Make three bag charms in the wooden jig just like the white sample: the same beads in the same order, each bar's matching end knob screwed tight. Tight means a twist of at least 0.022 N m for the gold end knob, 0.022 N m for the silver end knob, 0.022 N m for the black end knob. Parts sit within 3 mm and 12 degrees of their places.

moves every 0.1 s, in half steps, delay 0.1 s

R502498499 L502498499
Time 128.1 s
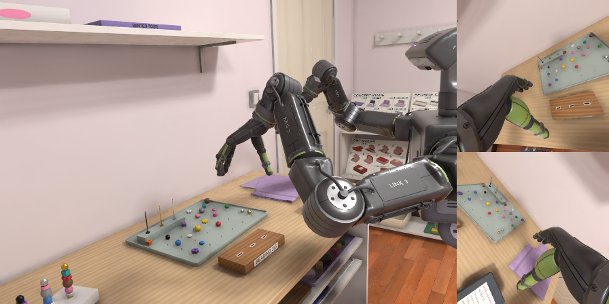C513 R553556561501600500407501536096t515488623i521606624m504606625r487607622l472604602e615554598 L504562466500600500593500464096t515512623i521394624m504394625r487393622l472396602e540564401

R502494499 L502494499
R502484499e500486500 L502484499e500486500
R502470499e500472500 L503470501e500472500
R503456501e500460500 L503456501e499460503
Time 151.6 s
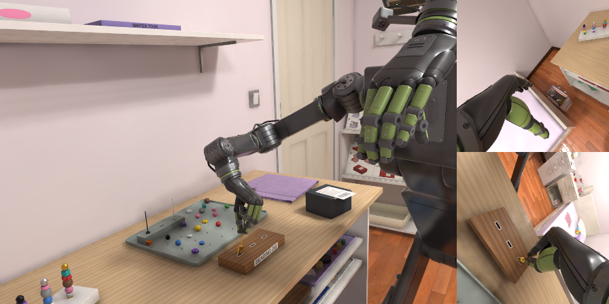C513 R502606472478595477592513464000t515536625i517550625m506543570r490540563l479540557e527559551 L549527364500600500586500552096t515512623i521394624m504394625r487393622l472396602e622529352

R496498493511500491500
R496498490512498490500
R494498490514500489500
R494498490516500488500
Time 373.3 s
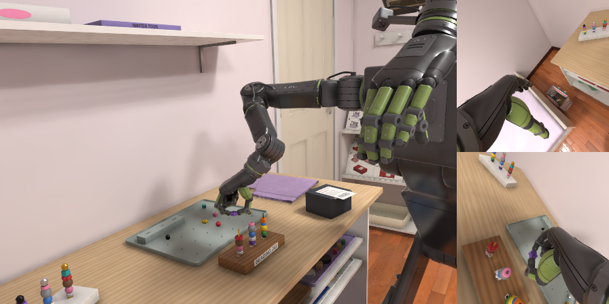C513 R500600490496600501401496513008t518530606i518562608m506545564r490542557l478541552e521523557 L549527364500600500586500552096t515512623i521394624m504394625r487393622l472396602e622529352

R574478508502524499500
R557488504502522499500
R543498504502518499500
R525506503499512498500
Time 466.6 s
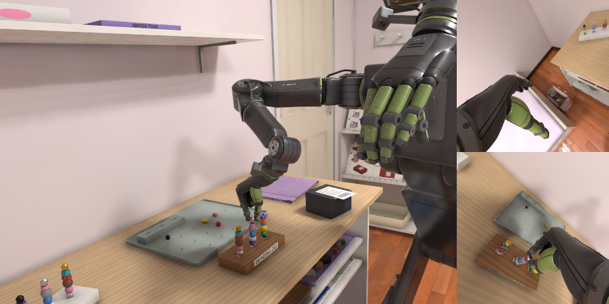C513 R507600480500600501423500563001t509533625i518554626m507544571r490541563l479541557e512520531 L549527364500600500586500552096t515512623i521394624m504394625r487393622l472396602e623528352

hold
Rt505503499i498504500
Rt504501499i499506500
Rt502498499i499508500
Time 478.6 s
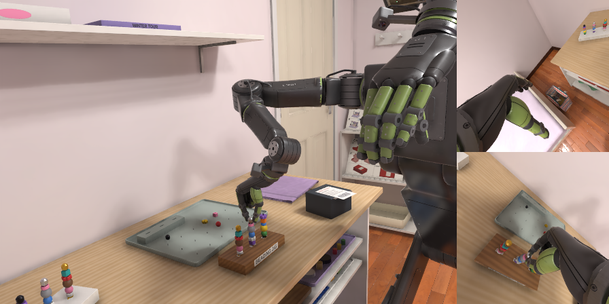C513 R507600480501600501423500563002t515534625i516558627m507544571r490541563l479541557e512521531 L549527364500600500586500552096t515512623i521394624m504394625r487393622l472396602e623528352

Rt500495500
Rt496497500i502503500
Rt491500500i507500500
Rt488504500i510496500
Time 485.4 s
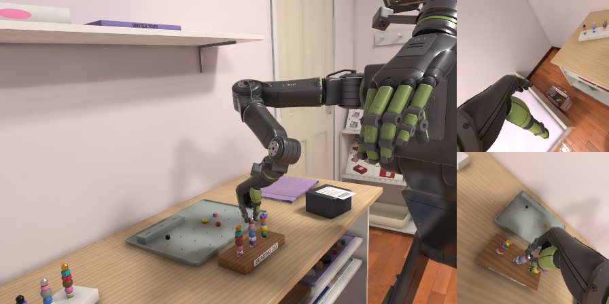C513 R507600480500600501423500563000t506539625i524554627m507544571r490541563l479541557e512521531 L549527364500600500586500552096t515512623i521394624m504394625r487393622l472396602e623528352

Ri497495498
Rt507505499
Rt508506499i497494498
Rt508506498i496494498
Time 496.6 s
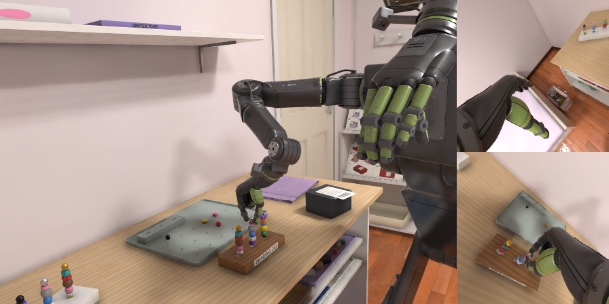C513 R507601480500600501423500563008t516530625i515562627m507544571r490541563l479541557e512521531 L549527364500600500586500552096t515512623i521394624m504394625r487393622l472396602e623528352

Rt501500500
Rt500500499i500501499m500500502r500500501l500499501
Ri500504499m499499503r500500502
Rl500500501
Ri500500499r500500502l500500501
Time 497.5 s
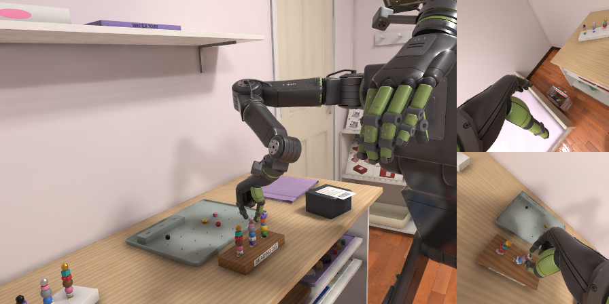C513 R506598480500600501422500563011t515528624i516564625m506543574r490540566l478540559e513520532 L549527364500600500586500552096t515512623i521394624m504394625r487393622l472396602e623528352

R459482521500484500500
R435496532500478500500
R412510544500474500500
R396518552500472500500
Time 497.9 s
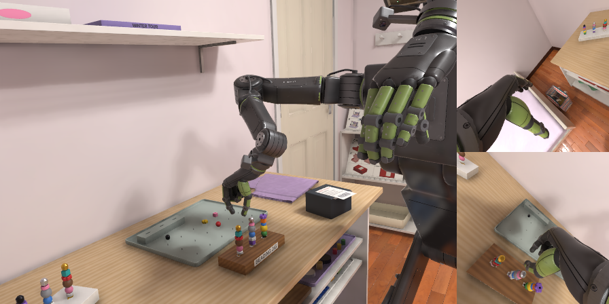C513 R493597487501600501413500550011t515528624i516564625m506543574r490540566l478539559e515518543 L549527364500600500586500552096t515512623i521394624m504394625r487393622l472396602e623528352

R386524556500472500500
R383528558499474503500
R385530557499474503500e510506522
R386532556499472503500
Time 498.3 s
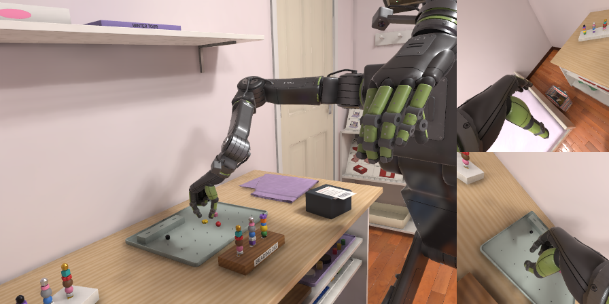C513 R468604498501600501405501532011t515528624i516564625m506543574r490540566l478539559e519519553 L549527365500600500586500552096t515512623i521394624m504394625r487393622l472396602e623528352

R395530551499472503500
R408532545498474501500e498530497 Le500500500
R427530535498476501500e498534494
R448528526499478503500
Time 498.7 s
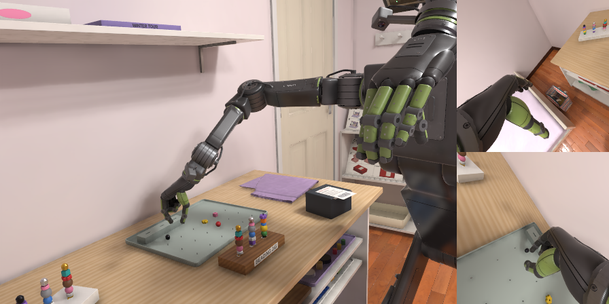C513 R447611508501600501401501513011t515528624i516564625m506543574r490540566l478539559e518524553 L549527364500600500586500552096t515512623i521394624m504394625r487393622l472396602e623528352

R469520515499482503500
R483514506499486503500
R494510502
R500504500500498500500
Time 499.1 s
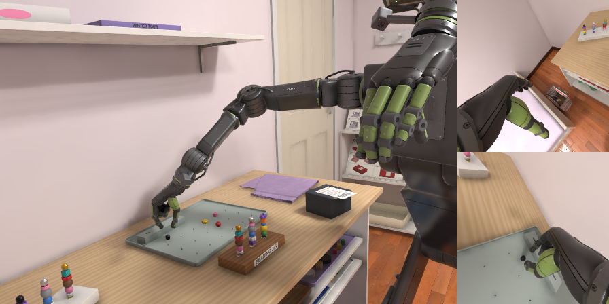C513 R442615510500600501400500502011t515528624i516564625m506543574r490540566l478539559e518527551 L549527365500600500586500552096t515512623i521394624m504394625r487393622l472396602e623528352

hold
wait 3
R503498498
R503496498
R503496498
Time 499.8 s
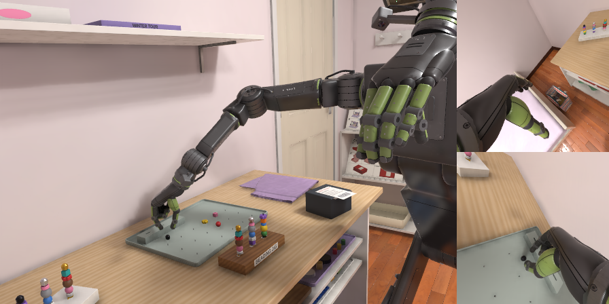C513 R442615510501600501400501502011t515528624i516564625m506543574r490540566l478539559e518527551 L549527365500600500586500552096t515512623i521394624m504394625r487393622l472396602e623528352

hold
hold
R503508501500496500500
R503520501500494500500
R503528501501494502500
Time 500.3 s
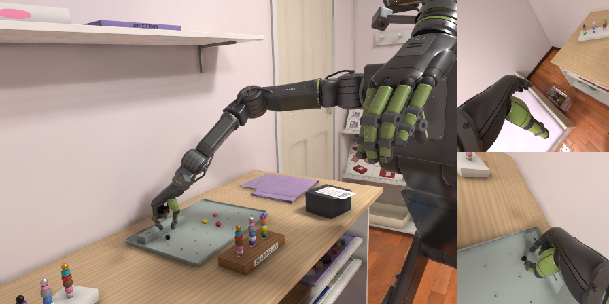C513 R442617510501600501400501500011t515528624i516564625m506543574r490540566l478539559e518528550 L549527365500600500586500552096t515512623i521394624m504394625r487393622l472396602e623528352

R502528499499496503500
R502522499498496501500
R502512499500498500500
R503506501
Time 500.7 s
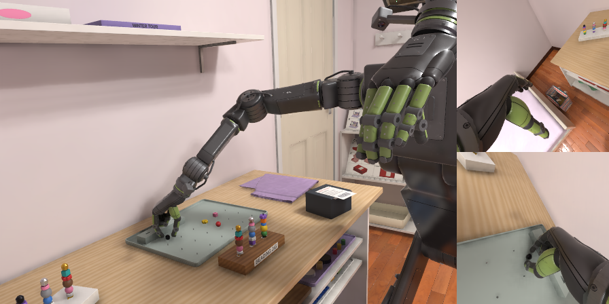C513 R442623510500600500400500497011t515528624i516564625m506543574r490540566l478539559e517531548 L549527365500600500586500552096t515512623i521394624m504394625r487393622l472396602e623528352

R503500501
hold
Rt499500500
Rt500505500i500497500
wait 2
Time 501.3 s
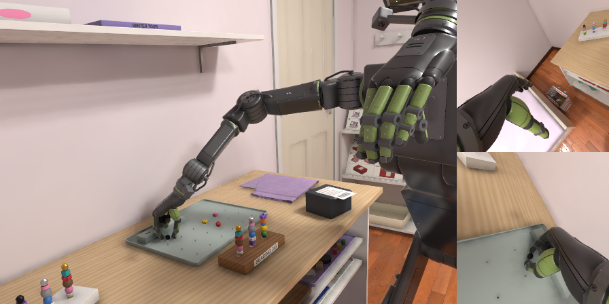C513 R442623510500600501400500497008t515530624i516563625m506543574r490540566l478539559e517531548 L549527364500600500586500552096t515512623i521394624m504394625r487393622l472396602e623528352

Rt500504500i500497500
Rt499503500
Rt499504500i500497500
Rt500501500i499500500
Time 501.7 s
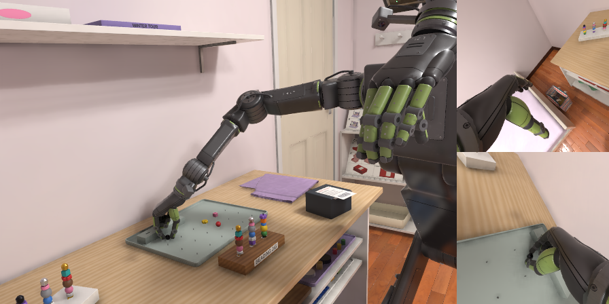C513 R442623510500600501400500497003t515534625i516561625m506543574r490540566l478539559e517531548 L549527364500600500586500552096t515512623i521394624m504394625r487393622l472396602e623528352

Rt500504499i500496499m500500499r500500498l501500499
Rt501506498i501494498m500500497r500500497l501500497
Rt501507498i501492498
Ri501493498m500500497r500500497l501500497
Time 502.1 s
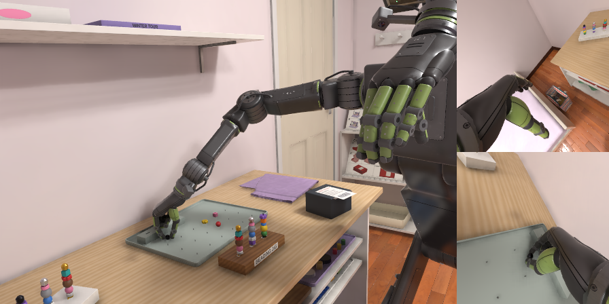C513 R442623510500600501400500497002t515535624i516560625m506544572r490540564l479539557e517531548 L549527364500600500586500552096t515512623i521394624m504394625r487393622l472396602e623528352

Rt500505499i500496499m500500497r500500497l500500498
Rt500504499i500497499m500500497l500501498
Rm500500497r499501498
R503496501
R503490501
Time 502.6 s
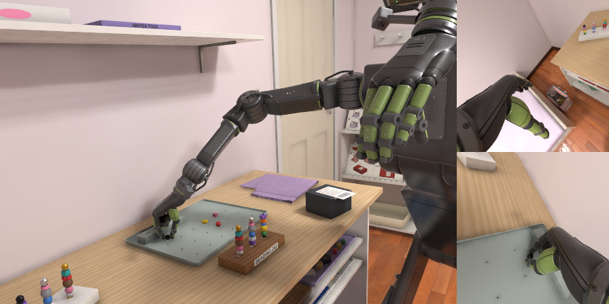C513 R442623510500600501400500497002t515535624i516560625m506544568r490541561l479540554e517531548 L549527364500600500586500552096t515512623i521394624m504394625r487393622l472396602e623528352

R504482500
R514472496500492500500
R529466493500482500500
R549460488500472500500
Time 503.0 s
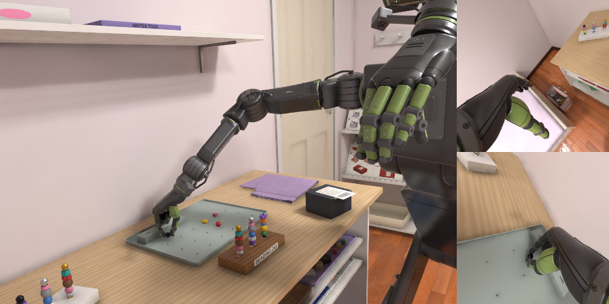C513 R444619509500600501400500493002t515535624i516560625m506544567r490541560l479540554e519528553 L549527364500600500586500552096t515512623i521394624m504394625r487393622l472396602e623528352

R569458482500466500500
R588454477500462500500
R604452474500460500500
R612454471499460498500t501505499i501496499
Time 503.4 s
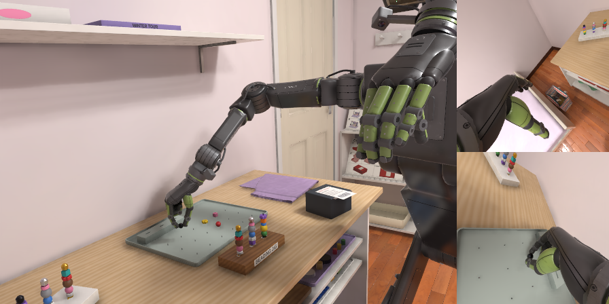C513 R459611506500600501405500468002t515535624i516560625m506544567r490541560l479540554e526523566 L549527365500600500586500552096t515512623i521394624m504394625r487393622l472396602e623528352

R614456470499460498500i501495499
R614458470499460498500t501506498i501494498m500500499r500501499l500500499
R615460469499460498500t501507498i501493498r500501498l500501499
R615460469499460498500m500501498l500501498
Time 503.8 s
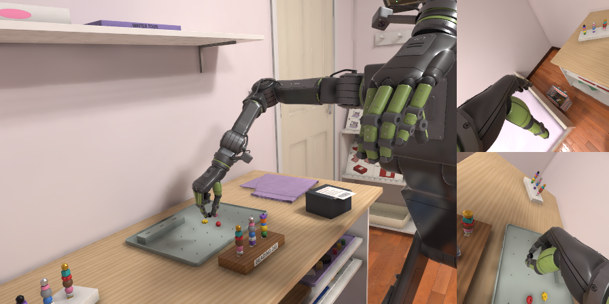C513 R483601500500600500418500442002t515535624i516560625m506544567r490541560l478540554e536522578 L549527365500600500586500552096t515512623i521394624m504394625r487393622l472396602e623528352

R614462470501460497500r500501498
R604470474502460499500
R590478478502462499500
R571486481499464498500
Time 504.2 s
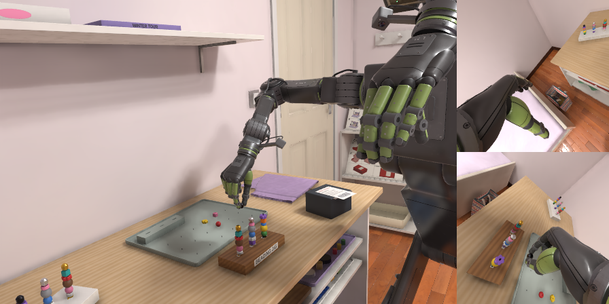C513 R506594494499600501439500421002t515535624i516560625m506545565r490542558l478541552e542523583 L549527365500600500586500552096t515512623i521394624m504394625r487393622l472396602e623528352

R552494486499468498500
R535502492499476498500
R521506496499484498500t501505499i500495499
Rt501504499i500496499m500499501r500499501l501499501
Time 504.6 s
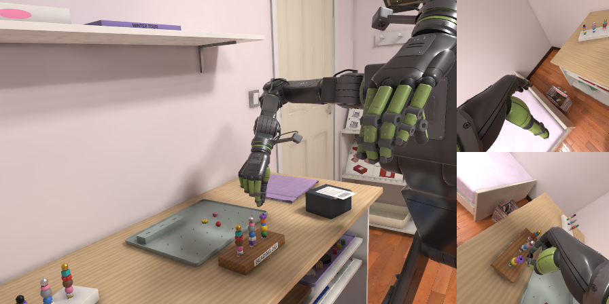C513 R516594491500600500456500410002t515535624i516560625m506545565r490542558l478541552e543523584 L549527364500600500586500552096t515512623i521394624m504394625r487393622l472396602e623528352

R504502500502498499500m500499502r500499502l501499502
hold
R502500499500500500500
hold
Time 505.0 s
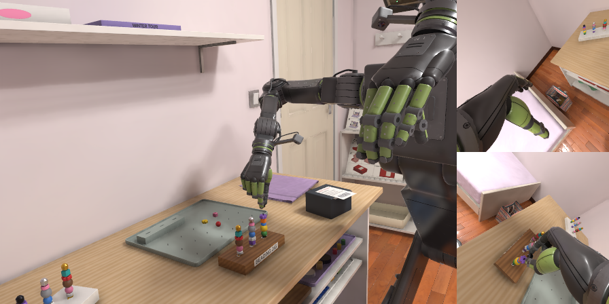C513 R516595491501600501458501409002t516535624i516560625m506544567r490541560l479540554e543523584 L549527364500600500586500552096t515512623i521394624m504394625r487393622l472396602e623528352

hold
hold
R503502501
R503506501
R503508501
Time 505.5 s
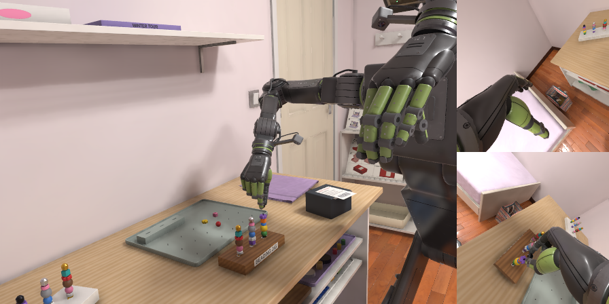C513 R516595491501600500458501409002t516535624i516560625m506544567r490541560l479540554e543523583 L549527365500600500586500552096t515512623i521394624m504394625r487393622l472396602e623528352

R503508501
R503508501
R503508501
R503508501
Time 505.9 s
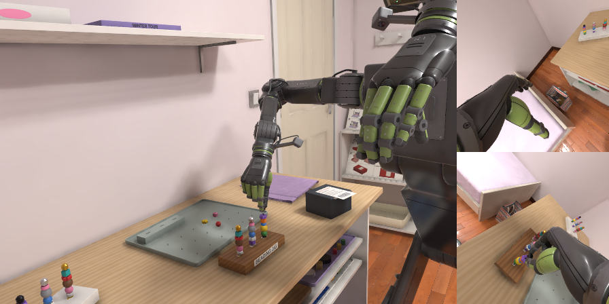C513 R516598491501600500458501409002t516535624i516560625m506544567r490541560l479540554e542523583 L549527364500600500586500552096t515512623i521394624m504394625r487393622l472396602e623528352

R503508501
R501508502
R501508502
R502504499
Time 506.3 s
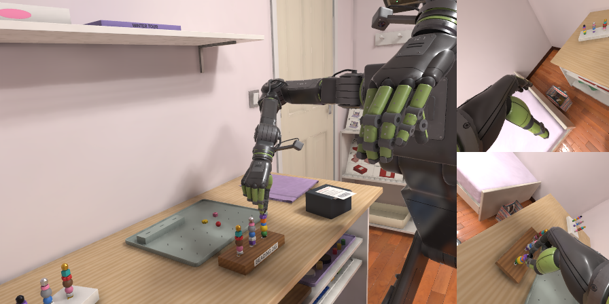C513 R516600492501600500458501409002t516535624i516560625m506544567r490541560l479540554e542523583 L549527364500600500586500552096t515512623i521394624m504394625r487393622l472396602e623528352

R503498501
hold
hold
hold
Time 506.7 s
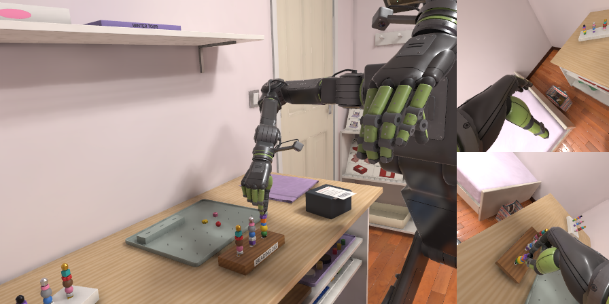C513 R516600492501600500458501409002t516535624i516560625m506544567r490541560l479540554e542523583 L549527364500600500586500552096t515512623i521394624m504394625r487393622l472396602e623528352

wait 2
R502498499t500508498i501492498
Rt500501499i500499499m500500502r500500501l500500501
Rt500495500i500505500m500500503r500500502l500500502
Rt498495500i502505500m500500503r500500503l500500503
Rt494498500i506503500m500500503
Rt490502500i510498500r500500502
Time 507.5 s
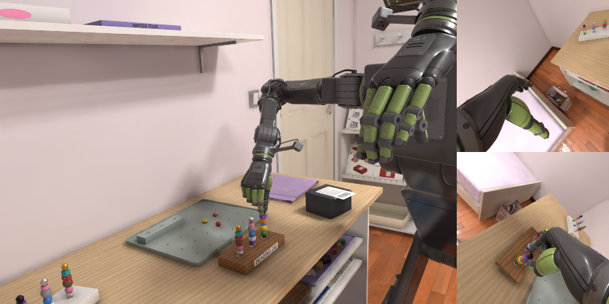C513 R516600492501600500458501409008t513531624i518564625m506544571r490541563l479540557e541523583 L549527364500600500586500552096t515512623i521394624m504394625r487393622l472396602e623528352

Rt489505500i510495500m500500502r500499502l501500501
Rt493506500i506494500l501499501
Rt500508500i500493499m500500501r500500502l501499502
Rt506509499i496491498m500500501
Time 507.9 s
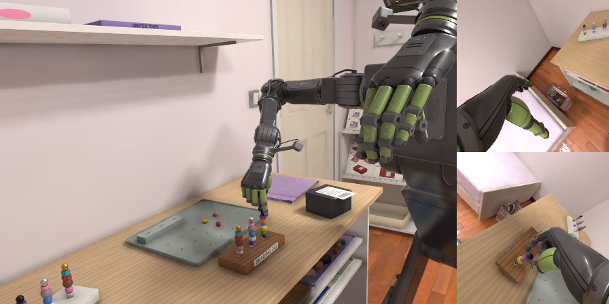C513 R516600492501600500458501409000t503537624i527558625m506544572r490541565l479539558e541523583 L549527364500600500586500552096t515512623i521394624m504394625r487393622l472396602e623528352

Rt507509499i495491498l500500501
Rt507504500i497495499
Ri497496499m500501501
Rt508504499i497496498
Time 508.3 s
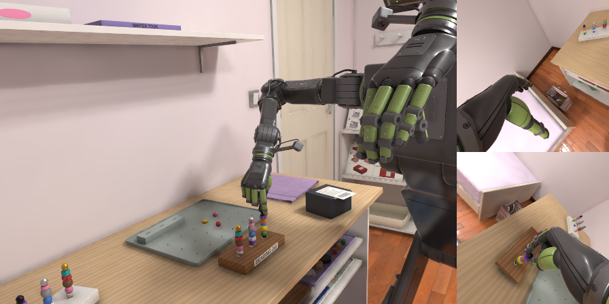C513 R516600492501600500458501409000t507538625i524555625m506544573r490541566l479539559e542523583 L549527364500600500586500552096t515512623i521394624m504394625r487393622l472396602e623528352

Rt508505498i496496498r500500501
Rt509505498i496495498
Rt509506498i496495498
Rt508508497i496494497
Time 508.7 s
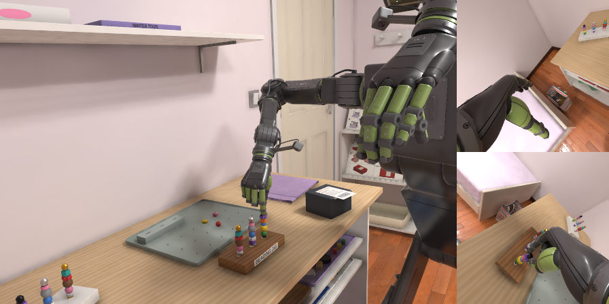C513 R516600492501600500458501409001t512535625i519558626m506544574r490541566l479539559e542523583 L549527364500600500586500552096t515512623i521394624m504394625r487393622l472396602e623528352

Rt507509497
hold
Rt501498499i500502500l500500501
Rt500495500i499505501
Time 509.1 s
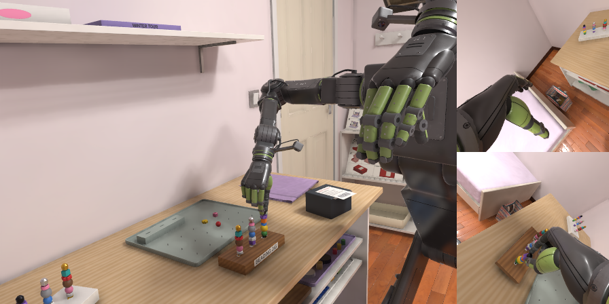C513 R516600492501600500458501409003t517534625i516559625m506545574r490541566l479539560e542523583 L549527364500600500586500552096t515512623i521394624m504394625r487393622l472396602e623528352

Rt499495500i499505500
Rt495497500i503503500
Rt490501500i509500500
Rt488505500i512496500
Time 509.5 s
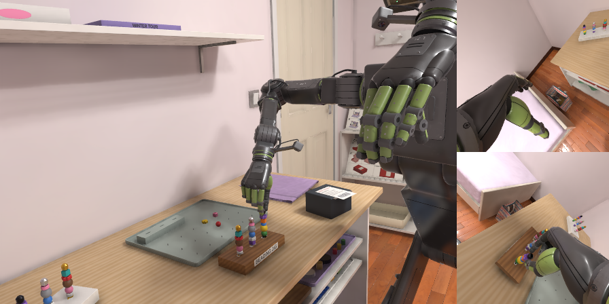C513 R516600492501600500458501409009t512530625i519563625m506545574r490541567l479539560e542523583 L549527364500600500586500552096t515512623i521394624m504394625r487393622l472396602e623528352

Rt490507500i509494500m500500501
Rt497507499i503493499
Rt503508499i497492498
Rt507509499i495491498
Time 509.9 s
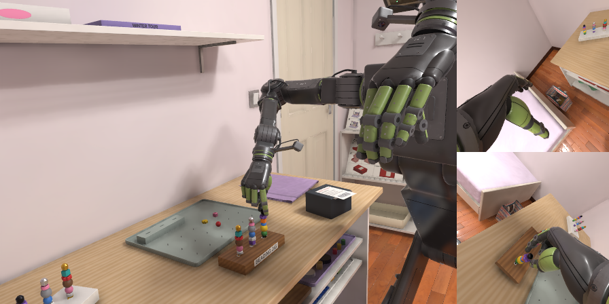C513 R516600492501600500458501409000t505538624i526556625m506545575r490541567l479539560e541523583 L549527364500600500586500552096t515512623i521394624m504394625r487393622l472396602e623528352

Rt507505500i496495499
Rt507504500
Rt507504499i497496498
Rt508505499i497496498
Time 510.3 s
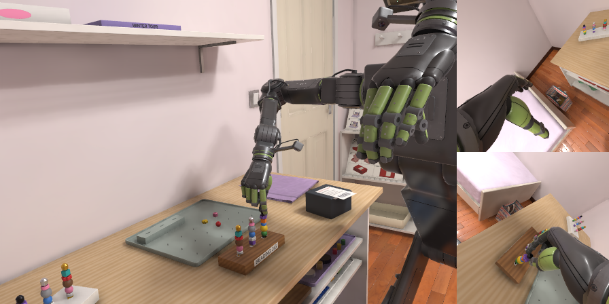C513 R516600492501600500458501409000t507538625i523556625m506545575r490541567l479539560e542523583 L549527364500600500586500552096t515512623i521394624m504394625r487393622l472396602e623528352

Rt508505498i496495498
Rt508506498i496495498
Rt508507497i496494497
Rt508508497
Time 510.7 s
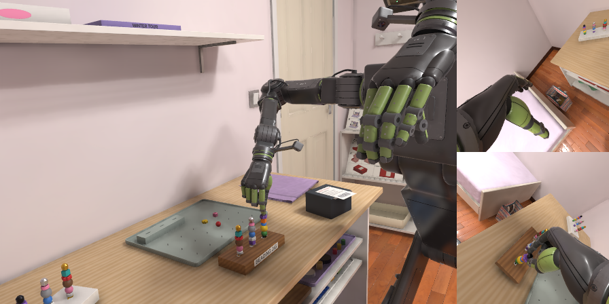C513 R516600492501600500458501409001t512535625i518558625m506545575r490541567l479539560e542523583 L549527364500600500586500552096t515512623i521394624m504394625r487393622l472396602e623528352

Ri499493498
Rt503500500i498501501
Rt501496500i499504500
Rt500495500i499505500
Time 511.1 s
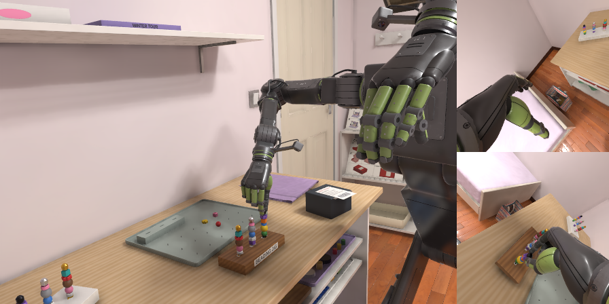C513 R516600492501600500458501409004t517534625i515561626m506545575r490541567l479539560e542523583 L549527364500600500586500552096t515512623i521394624m504394625r487393622l472396602e623528352

Rt498496500i502504500
Rt492499500i506501500
Rt488503500i511497500
Rt488506500i511495500
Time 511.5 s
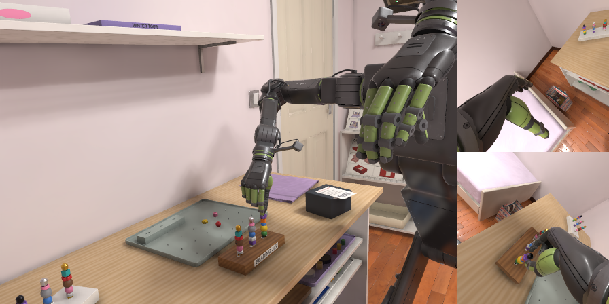C513 R516600492501600500458501409008t510531625i522563626m506545575r490541567l479539560e542523583 L549527364500600500586500552096t515512623i521394624m504394625r487393622l472396602e623528352

Rt494507499i506494499
Rt501508499i499492498
Rt506509499i495491498
Rt507508499i495492498
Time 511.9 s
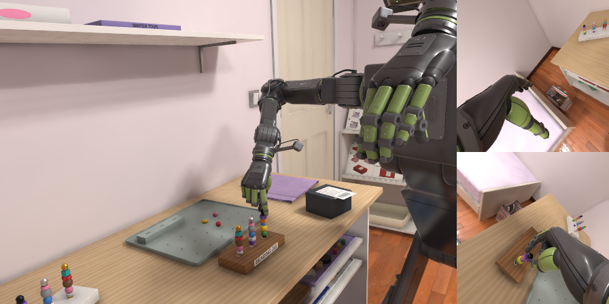C513 R516600492501600500458501409000t505539624i526555625m506545575r490541567l479539560e542523583 L549527364500600500586500552096t515512623i521394624m504394625r487393622l472396602e623528352

Rt507504500i497495499
Ri497496499
Rt508504499i497496498
Rt508505498i496495497
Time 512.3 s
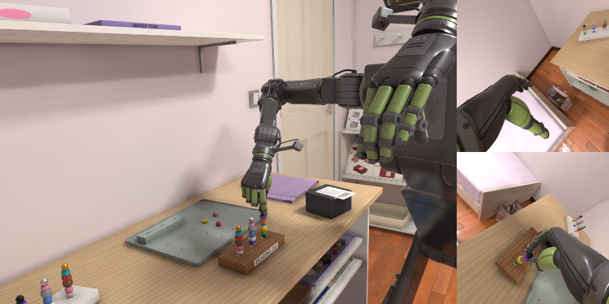C513 R516600492501600500458501409000t507538625i523556626m506545575r490541567l479539560e542523583 L549527364500600500586500552096t515512623i521394624m504394625r487393622l472396602e623528352

Rt508506498i496495498
Rt508507498i496494498
Rt508507498i497494498
Rt507508497
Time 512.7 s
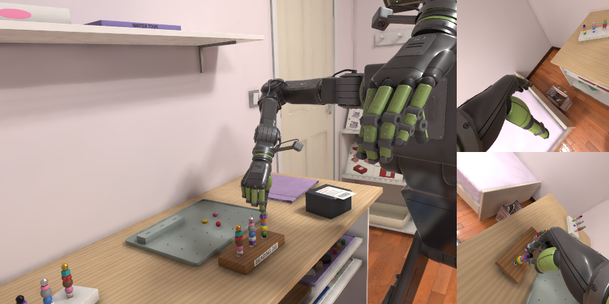C513 R516600492501600500458501409002t513535625i517559626m506545575r490541567l479539560e542523583 L549527364500600500586500552096t515512623i521394624m504394625r487393622l472396602e623528352

hold
Rt502498500i499503500
Rt501495500i498505500
Rt499495500i499505500
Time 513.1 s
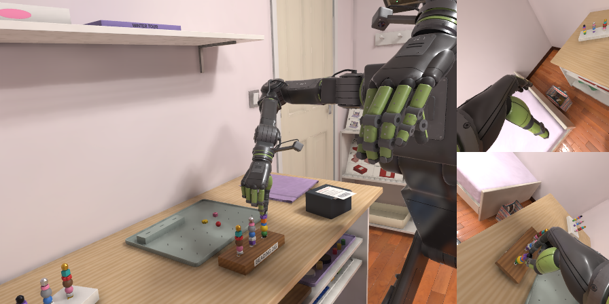C513 R516600492501600500458501409005t517533625i516561626m506545575r490541567l479539560e542523583 L549527364500600500586500552096t515512623i521394624m504394625r487393622l472396602e623528352

Rt494498500i504503500
Rt489502500i509499500
Rt488505500i512495500
Rt492507500i508494500
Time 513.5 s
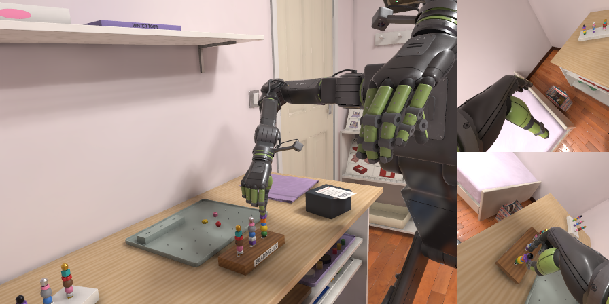C513 R516600492501600500458501409006t507532625i524562626m506545575r490541567l479539560e542523583 L549527364500600500586500552096t515512623i521394624m504394625r487393622l472396602e623528352

Rt498507499i502493499
Rt505509499i497492498
Rt507509499i495491498
Rt507505500i496495499
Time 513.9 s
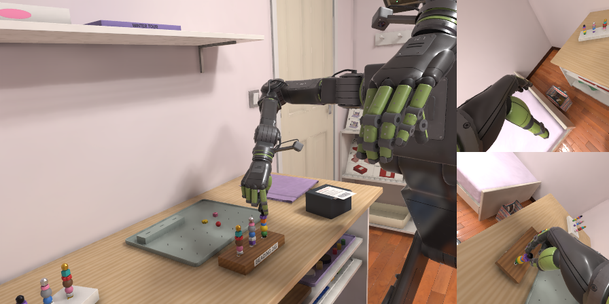C513 R516600492501600500458501409000t506540625i525555625m506545575r490541567l479539560e542523583 L549527364500600500586500552096t515512623i521394624m504394625r487393622l472396602e623528352

Rt507504499
R503500501i497496498
Rt508504498i497496497
Rt508505498i496495497
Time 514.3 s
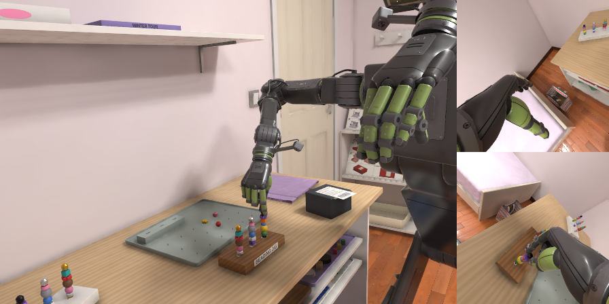C513 R516600492501600500458501409000t508537625i522557625m506545575r490541567l479539560e542523583 L549527364500600500586500552096t515512623i521394624m504394625r487393622l472396602e623528352

Rt509506498i496495498
Rt509507498i496494498
hold
Rt506508497
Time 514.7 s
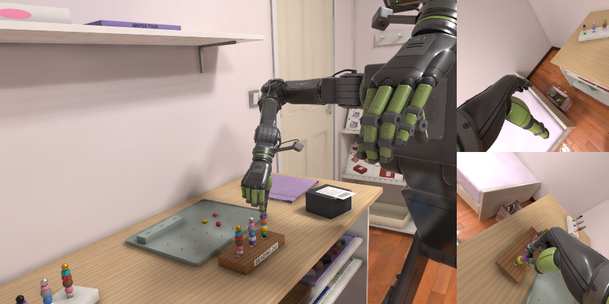C513 R516600492501600500458501409002t515535625i517559625m506545575r490541567l479539560e542523583 L549527364500600500586500552096t515512623i521394624m504394625r487393622l472396602e623528352

Rt502499499i499502500
Rt501496499i499505500
Rt500495500i499505500
Rt496497500i502504500
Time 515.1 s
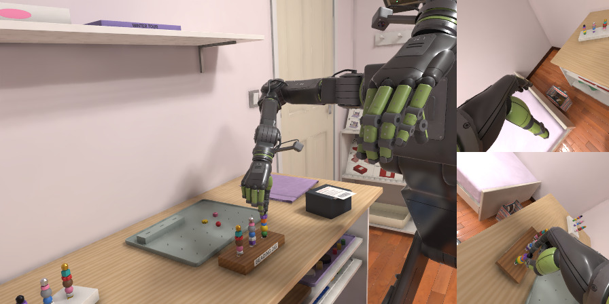C513 R516600492501600500458501409007t517532624i516563625m506545575r490541567l479539560e542523583 L549527364500600500586500552096t515512623i521394624m504394625r487393622l472396602e623528352

Rt491500500i507500500
Rt488504500i511497500
Rt489506500i510494500
Rt495507500i504494500
